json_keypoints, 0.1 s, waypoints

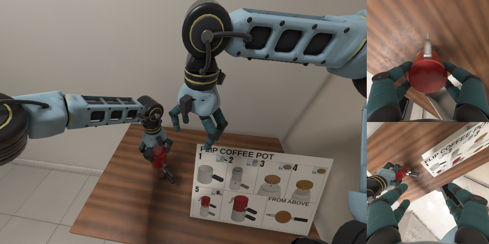R 373 -110 391, 0 0 -100, -80 -61 0, 76, tips 19 -46 131, 19 46 131, -19 46 131, -19 -46 131. L 503 -1 161, 0 0 -100, 42 -91 0, 55, tips 19 35 130, 19 -36 131, -19 -36 131, -19 36 131. Base. Camera 136 -20 662, 70 -17 -69, -23 -97 0
{"right": {"points": [372.7, -110.1, 511.2, 411.0, -80.8, 391.4, 334.8, -138.7, 391.0], "thumb": [18.8, -45.9, 130.8], "index": [18.6, 46.1, 131.1], "middle": [-18.6, 45.7, 131.1], "ring": [-18.6, -45.8, 131.1]}, "left": {"points": [502.4, -1.8, 280.5, 518.2, -35.5, 160.5, 486.9, 32.8, 160.6], "thumb": [19.1, 35.2, 130.4], "index": [18.6, -36.1, 130.8], "middle": [-18.6, -36.3, 130.7], "ring": [-18.6, 35.7, 130.8]}, "base": [0.0, 0.0, 0.000]}

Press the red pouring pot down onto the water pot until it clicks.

{"right": {"points": [372.2, -110.3, 511.1, 410.6, -80.9, 391.4, 334.4, -138.3, 390.9], "thumb": [18.8, -45.7, 130.8], "index": [18.6, 45.9, 131.1], "middle": [-18.6, 45.5, 131.2], "ring": [-18.6, -46.9, 131.0]}, "left": {"points": [503.0, -0.3, 275.7, 515.1, -28.3, 155.8, 490.3, 26.5, 155.6], "thumb": [18.3, 15.2, 126.5], "index": [19.6, -4.0, 122.0], "middle": [-17.6, -3.7, 122.0], "ring": [-17.6, 3.7, 121.9]}, "base": [-0.5, -0.5, 0.001]}
